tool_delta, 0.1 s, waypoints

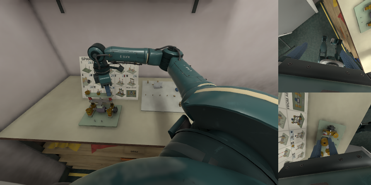R -169 325 392, -1 100 0, 39 1 -92, 23. L -316 166 1, 0 100 0, 74 0 67, 110. Base. Head -42 40. Camera 1330, 0 64 77, 100 0 0

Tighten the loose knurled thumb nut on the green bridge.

R500500499500500470510 L500500500 B500500500 E501500
